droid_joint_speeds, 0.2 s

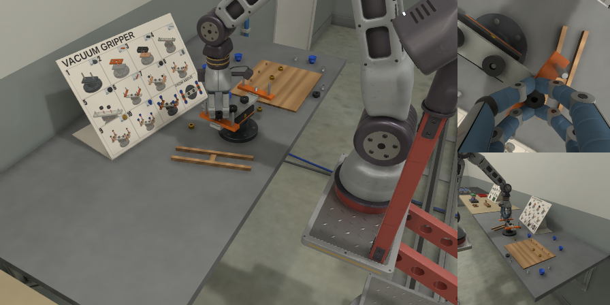R joints -3 13 121 0 46 -117, 722 21 121, 0 0 -100, -50 87 0, 0, tips 19 -3 146, 18 7 146, -18 6 146, -18 -5 146. Torso joints 379. Base. Camera 270 809 750, 36 -67 -65, -88 -47 0

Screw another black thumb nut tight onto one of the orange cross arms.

[-0.01, 0.00, 0.00, 0.00, 0.00, 2.24, 1.00, 0.000, 0.000, 0.000, 0.000, 0.000, 0.000, 0.000, -0.005, -0.003, 0.000, 0.000, 0.000, 0.000, 0.000, 0.000, 0.00]
